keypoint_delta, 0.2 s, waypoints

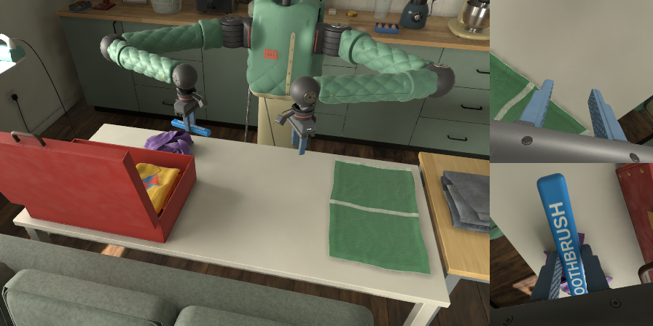R -206 780 1173, 0 100 1, -45 0 -89, 26. L 184 728 974, 0 100 0, -31 0 95, 45. Base. Camera 1739, 0 64 77, 100 -1 0

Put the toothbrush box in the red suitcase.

R462485479503500492497500506 B500500500
